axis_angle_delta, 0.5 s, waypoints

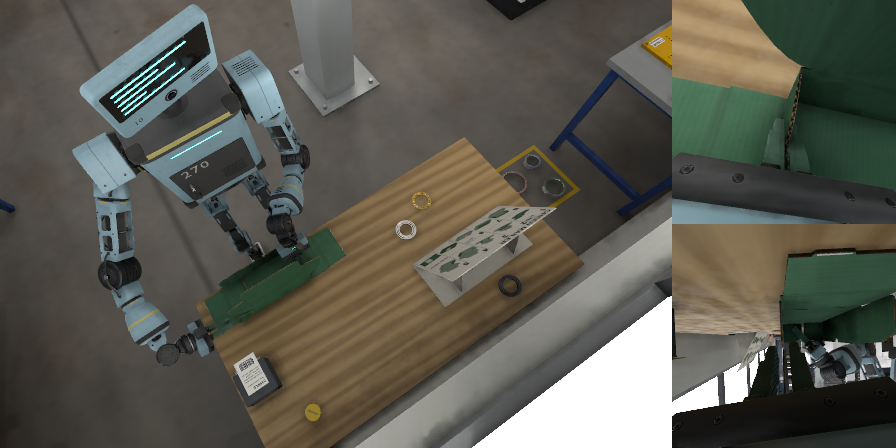R 506 -249 76, -2 92 -39, -98 -9 -15, 14. L 460 87 29, 62 -1 -78, -2 -100 0, 2. Base. Camera 911 66 1435, -35 14 -93, 53 84 -7

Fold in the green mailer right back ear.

right position: 0.8 -1.2 -2.0; rotation: -0.21 -0.86 0.46 48.2
left position: 0.0 0.1 -0.3; rotation: 0.47 -0.88 0.09 0.8; gripper: 0.0
base: 0.0 0.0 0.0
